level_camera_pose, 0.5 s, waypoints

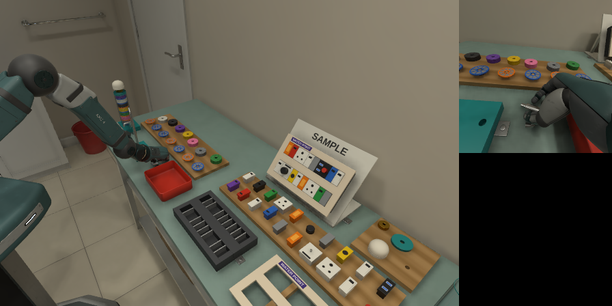R -308 701 941, -21 83 52, 95 4 31, 12, tips 15 27 124, 16 66 126, 7 44 74. Base. Camera 718, -1 58 81, 100 1 0
R423675485479583552595504531012t500500500i500500500m500500500 B500500500

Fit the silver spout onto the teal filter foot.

R423676485479583553595504531005t500505500i500495500m500500499
